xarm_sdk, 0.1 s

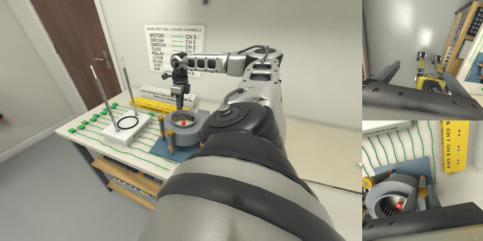R 304 -582 155, 0 0 -100, 8 -100 0, 25. L 300 164 442, 0 0 -100, 0 -100 0, 110. Base. Head -66 38. Camera 75 -79 493, 32 -72 -61, -91 -41 0
right.set_servo_cartesian([303.6, -582.1, 155.1, -179.9, 0.1, 4.5])
right.set_gripper_position(193)
left.set_servo_cartesian([299.5, 164.3, 442.3, 180.0, 0.0, 0.0])
left.set_gripper_position(850)
base.move(0.0, 0.0, 0.0)
head.move(-66.1, 37.9)

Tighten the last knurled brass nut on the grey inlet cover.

right.set_servo_cartesian([303.5, -581.9, 155.2, -179.9, 0.0, -24.3])
right.set_gripper_position(0)
left.set_servo_cartesian([299.5, 164.4, 442.3, 179.9, 0.0, 0.0])
head.move(-66.0, 37.9)
